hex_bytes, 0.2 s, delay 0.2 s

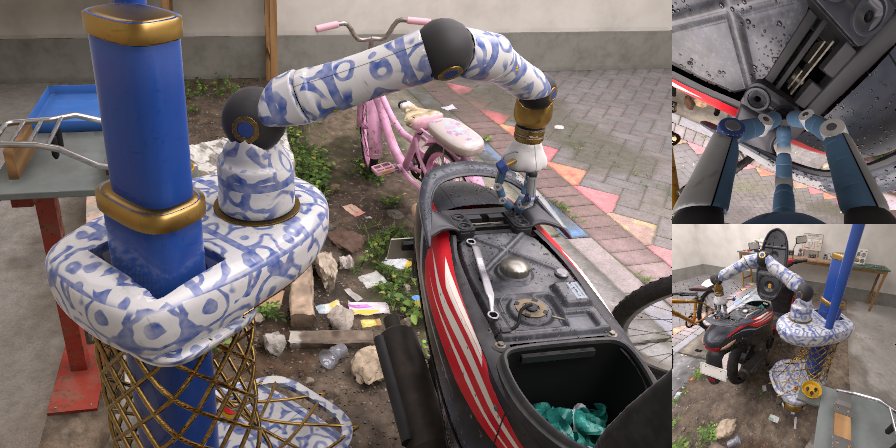R 404 647 1264, -1 100 0, -28 0 96, 7, tips 0 -12 146, 10 6 146, -9 5 145. Base. Camera 705, 1 49 87, 100 -3 0

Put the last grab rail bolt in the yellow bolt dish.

8007FE7BA800812249FFF800800800800800800800800800800800800
